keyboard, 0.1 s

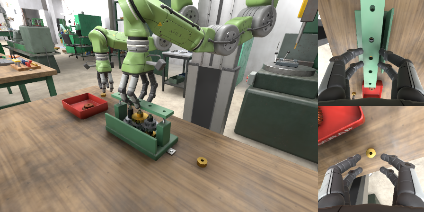R -277 289 802, 0 100 0, -52 0 85, 45, tips 18 -31 146, 18 31 146, -18 30 146, -18 -30 147. L -56 202 452, 0 100 0, -62 0 -79, 34, tips 18 25 146, 18 -25 146, -18 -25 146, -18 25 145. Base. Camera 1176, 1 44 90, 100 -3 0

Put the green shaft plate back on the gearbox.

L> f1 s1 x15
